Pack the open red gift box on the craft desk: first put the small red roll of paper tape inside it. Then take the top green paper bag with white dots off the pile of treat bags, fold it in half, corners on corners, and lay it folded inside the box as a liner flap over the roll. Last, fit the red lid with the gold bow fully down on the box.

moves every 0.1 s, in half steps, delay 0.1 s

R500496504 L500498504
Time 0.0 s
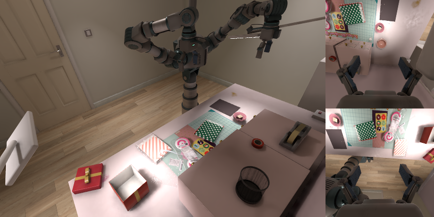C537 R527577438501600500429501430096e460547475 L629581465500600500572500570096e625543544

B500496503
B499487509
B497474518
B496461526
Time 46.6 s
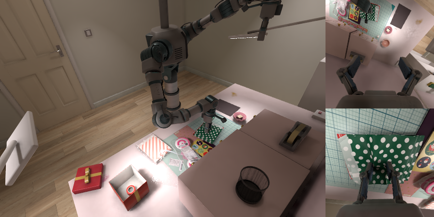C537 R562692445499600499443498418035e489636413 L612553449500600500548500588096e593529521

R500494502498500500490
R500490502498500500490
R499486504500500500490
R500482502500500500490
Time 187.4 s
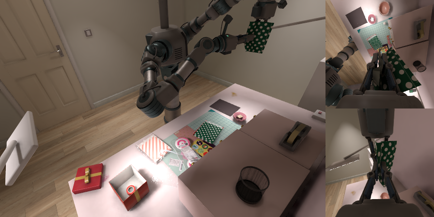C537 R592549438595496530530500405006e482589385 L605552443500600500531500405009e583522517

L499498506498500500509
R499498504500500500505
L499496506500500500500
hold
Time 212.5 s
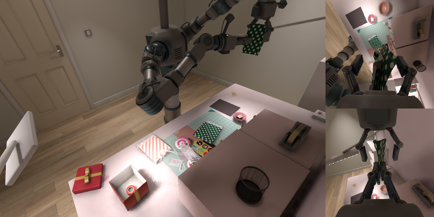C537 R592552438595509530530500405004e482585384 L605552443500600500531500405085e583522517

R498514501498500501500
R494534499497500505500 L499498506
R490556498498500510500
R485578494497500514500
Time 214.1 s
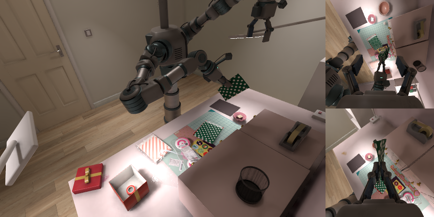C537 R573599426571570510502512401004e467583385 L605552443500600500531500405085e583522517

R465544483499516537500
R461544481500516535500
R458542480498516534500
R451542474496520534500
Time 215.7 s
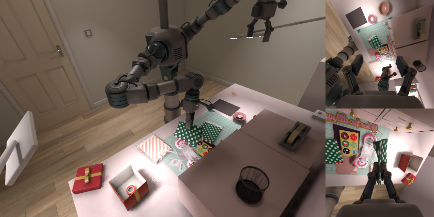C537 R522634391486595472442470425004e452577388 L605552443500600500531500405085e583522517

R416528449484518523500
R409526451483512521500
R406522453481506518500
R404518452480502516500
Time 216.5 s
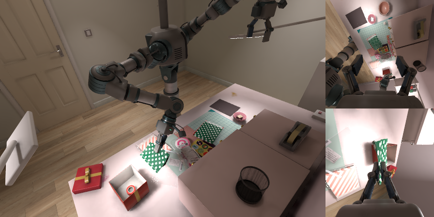C537 R482646369458578453446437444004e437564395 L605552443500600500531500405085e583522517

R404516452482498514500
R406518453480500514500
R406518453480500514500
R412516456483498512500
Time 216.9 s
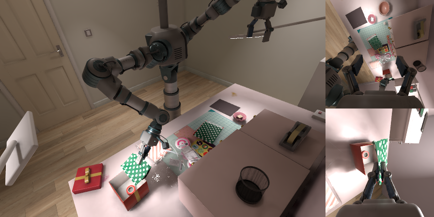C537 R462650358451566443453425454004e433558398 L605552443500600500531500405085e584522517

R422514463485498511500
R441510473487500509500
R461506482492500506500
R480502491495500503500
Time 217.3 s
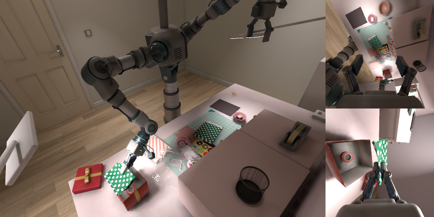C537 R446654350446555436460417462004e433557399 L605552443500600500531500405085e584522517

hold
hold
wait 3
R501498502
hold
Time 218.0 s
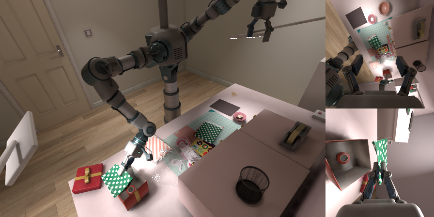C537 R445654349446554436461416463004e433557398 L605552443500600500531500405085e584522517

R500496502
hold
hold
R501500504503500503500
R504506507507498506500
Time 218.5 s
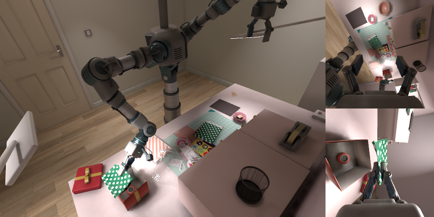C537 R445654349446554436461416462004e433557398 L605552443500600500531500405085e584522517

R507514512512496509500
R511522515520494513500
R514528518525492516500
R516532518527490517500
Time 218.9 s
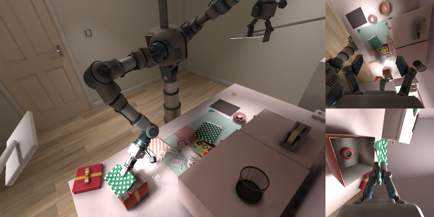C537 R447659351443557441469418451004e435560397 L605552443500600500531500405085e584522517

R515536516523492514500
R509536513518494510500
R504536509511496505500
R499532504509500498500
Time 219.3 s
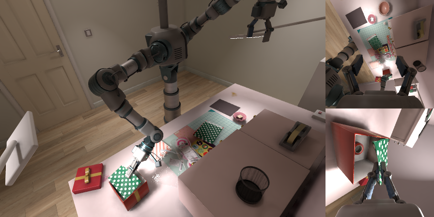C537 R450667353441560447480425437004e438567394 L605552443500600500531500405085e584522517

R498528500511502490500
R495524497512504484500
R493524496514508477500
R491524496515510471500
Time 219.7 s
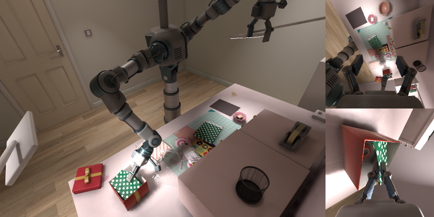C537 R449674352445569453472432432004e439569394 L605552443500600500531500405085e584522517

R493518496511510472500
R493512496508508475500
R494508499507506481500
R496504499503504488500
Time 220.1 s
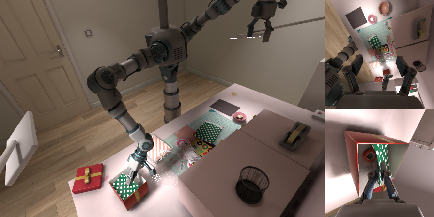C537 R448679351457582463456445429004e437565395 L605552443500600500531500405085e584522517

R498500501501502494500
hold
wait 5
R497496503
hold
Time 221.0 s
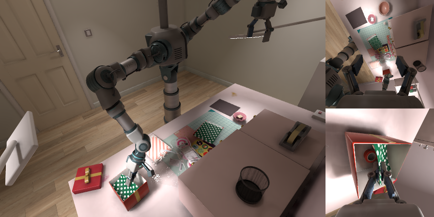C537 R448680351460584464453447429004e437564395 L605552443500600500531500405085e584522517

hold
hold
R500500502499502496500
R498504501498504491500
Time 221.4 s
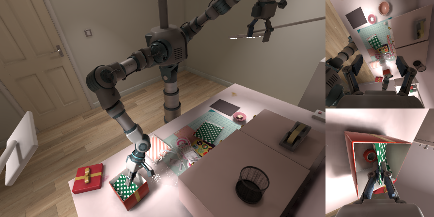C537 R447680351460584464452447429004e437564395 L605552443500600500531500405085e584522517

R494510499497508487500
R495516497499510479500
R498518501503510472500e493502504
R501518506507510469500e490502506
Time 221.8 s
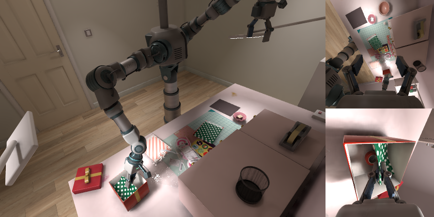C537 R446683350469588466442453433004e436564395 L605552443500600500531500405085e584522517

R505518512514508466500
R508516510518506469500
R506512510519504474500
R506508508517502479500
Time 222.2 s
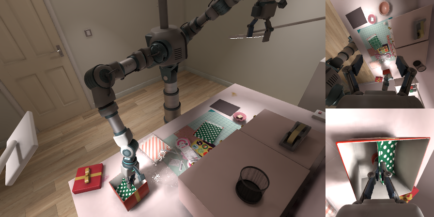C537 R448687351488597477430475433004e435563396 L605552443500600500531500405085e583523517

R503500503511500488500e488516505
R505498505506500493500e474524514
R506502510503500497500e474528514
R504502511502500499500e488518507
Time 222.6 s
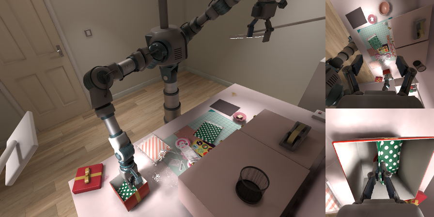C537 R449688351497599484428486432004e432565398 L605552443500600500531500405085e584523517

R502498507e500508500
Re503510497
hold
hold
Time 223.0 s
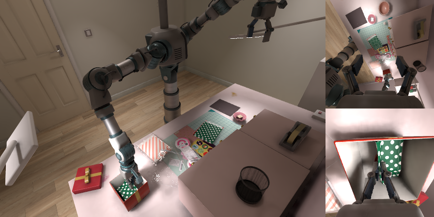C537 R449689352497599485428487432005e430567399 L605552443500600500531500405085e584523517

hold
hold
R499498504500502500509
R499498504500504498520
R500496502500506498500
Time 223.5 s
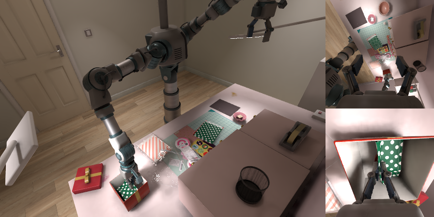C537 R449689352497599485428487432005e430567400 L605552443500600500531500405085e584523517

R500492502500508498514e498510500
R501486502500512498500
R501480504499514498500
R499474504499510498500
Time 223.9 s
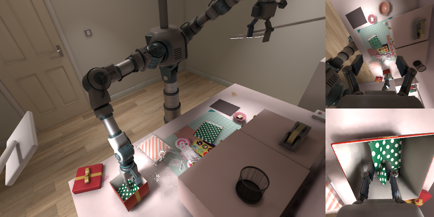C537 R449688352497599486423489437028e429567400 L605552443500600500531500405085e584523517

R499470504500508500500
R501464504500510500500
R501458504499514498500
R500460502499518496500
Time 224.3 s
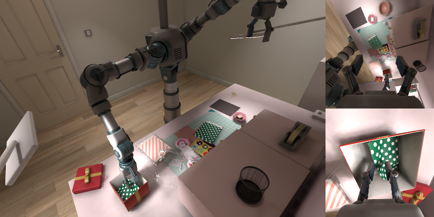C537 R449682352497599485419489443028e426564403 L605552443500600500531500405085e584523517

R500468502501524496500
R500476500500530498500
R500480502500534498500
R500482502499536496500e495506503
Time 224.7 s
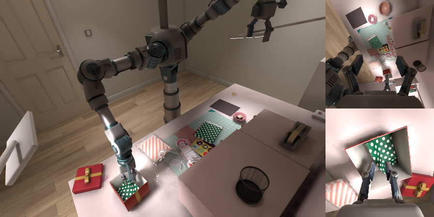C537 R449676352497599486410491458028e423561406 L605552443500600500531500405085e584523517

R498484501499538496500
R498484501501538496500
R498484501501536496500
R500484500499536496500
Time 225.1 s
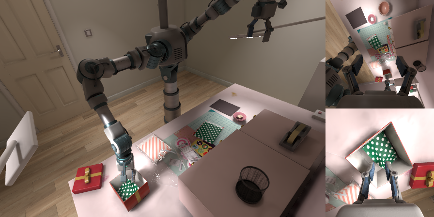C537 R449673351496599487401494485028e422561407 L605552443500600500531500405085e584522517

R500484500499536496500
R498484500501538496500
R498484501501538496500
R498484501499536496500
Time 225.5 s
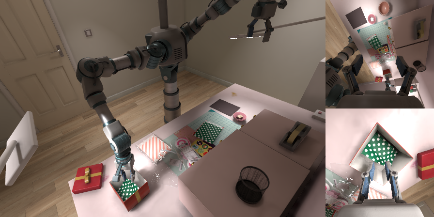C537 R448670351495599489401497512028e421560408 L605552443500600500531500405085e584522517

R498484500499536496500
R498484500501538496500e498506501
R498484501501538496500
R498484501499536496500
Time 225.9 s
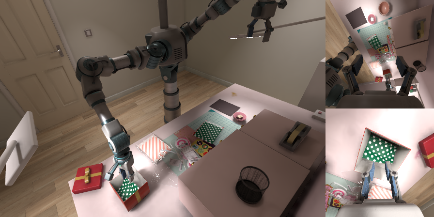C537 R448667350496599491408500539028e421559408 L605552443500600500531500405085e584522517

R498484501499536498500
R500486500500532498500
R500488500501526496500
R500490502500520498500
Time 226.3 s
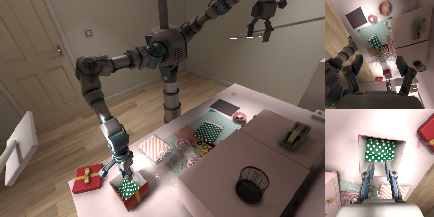C537 R448665350496600492422502562028e420558409 L605552443500600500531500405085e584522517

R499492504500512500500
hold
R500496502498502500500
hold
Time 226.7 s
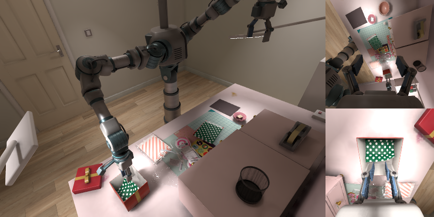C537 R448664350496600493428502570028e420558409 L605552443500600500531500405085e584522517

hold
R496506499502500499506
R493520496505502497522
R490542491507502496500
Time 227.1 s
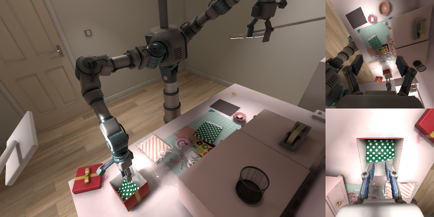C537 R447665349496600493429502570030e420558409 L605552443500600500531500405085e584522517

R485558486509504496514
R487562487507504496500
R491558494505502497500
R499550504
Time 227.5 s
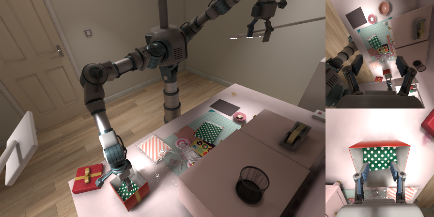C537 R445677346500600499431500572056e426566402 L605552443500600500531500405085e584522517

R506542510
R514526518
R519510523
R521504526
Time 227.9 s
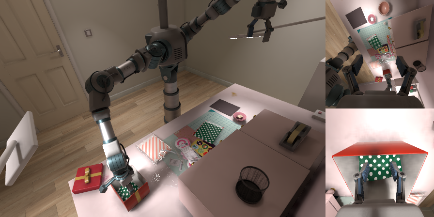C537 R446687347500600500431500572056e432570398 L605552443500600500531500405085e584522517

R517508523
R514512518
R511516515
R508516510
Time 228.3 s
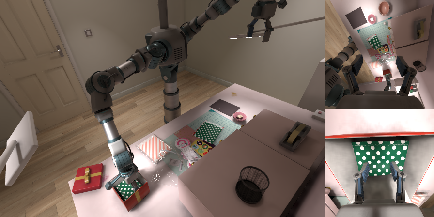C537 R450689351500600500431500572056e432570397 L605552443500600500531500405085e584522517

R504510507
R503494505
R501478504e488496505
R500460502e478492513
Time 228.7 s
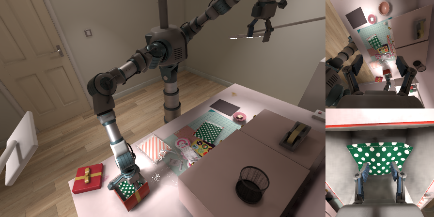C537 R451692352500600500431500572056e434572397 L605552443500600500531500405085e584522517

R498446501
R494430499
R491420496
R490418491
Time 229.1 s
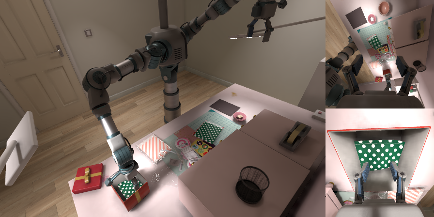C537 R451682352500600500431500572056e427567401 L605552443500600500531500405085e584522517

R490424491
R493442496
R496464499
R498482500
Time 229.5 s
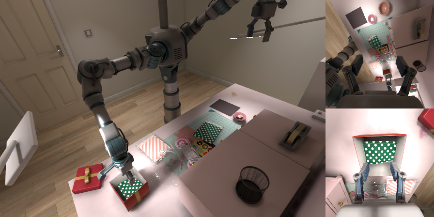C537 R449666350500600500431500572056e421561407 L605552443500600500531500405085e584523517

hold
hold
hold
R494504501500500500503
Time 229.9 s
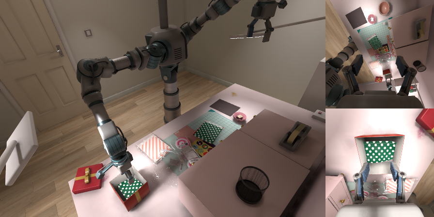C537 R448665349500600500431500572056e421561408 L605552443500600500531500405085e584523517

R489516495500500500511
R482534488e517530479
R478548482500500500505
R479556483
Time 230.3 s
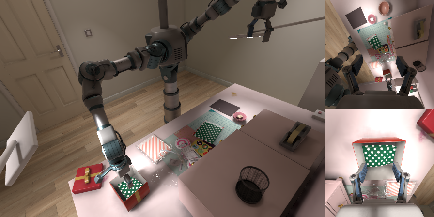C537 R445671347500600501431499572069e422563406 L605552443500600500531500405085e584523517

R482558490
R489556495
R494552499
R498540501
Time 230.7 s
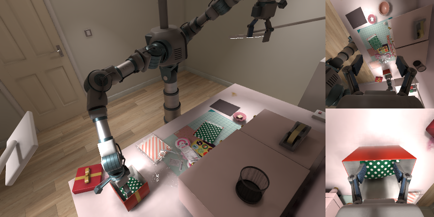C537 R442684344500600501431499572072e429570400 L605552443500600500531500405085e584523517

R499530504
R499524506
R499520506
R499516504
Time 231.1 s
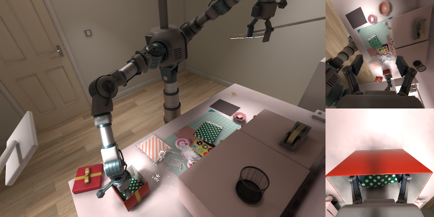C537 R442692344500600500431500572072e435574396 L605552443500600500531500405085e584523517

R501512502
R501498502
R501480504
R501470506
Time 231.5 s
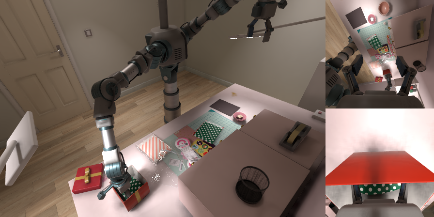C537 R442694344500600500431500572072e438576394 L605552443500600500531500405085e584523517

R501462504e487484503
R503452505
R501442506
R504430507
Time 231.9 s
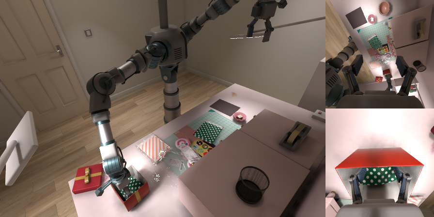C537 R442686344500600500431500572072e433571397 L605552443500600500531500405085e584522517

R504422507
R509424513
R513434515
R511454513
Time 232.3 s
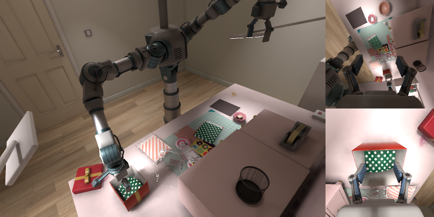C537 R444670346500600500431500572072e425563403 L605552443500600500531500405085e584522517

R508472510
R504486507
hold
R500496502
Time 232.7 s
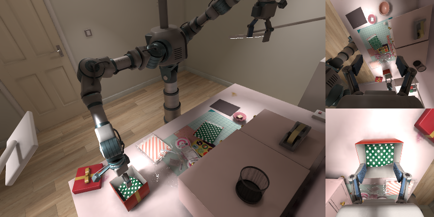C537 R445666347500600500431499572072e423560406 L605552443500600500531500405085e584522517

hold
hold
R497496505498504500500
R492494506498510500500
R485490511500516500500
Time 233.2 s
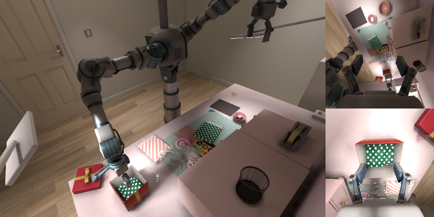C537 R445666347500600500432500573072e423560406 L605552443500600500531500405085e584522517

R480488514500524500500
R475488517500530500500
R471486518500534500500
R469486517500536500500
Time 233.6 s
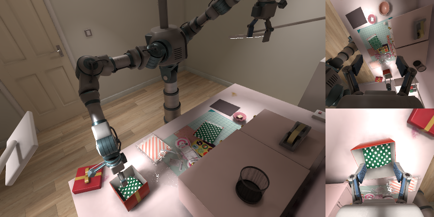C537 R441664349500600500445500583072e421557408 L605552443500600500531500405085e584522517

R469486519500538500500
R467488519500538500500
R467490519500536500497e491498510
R465492518500536500500e489502512
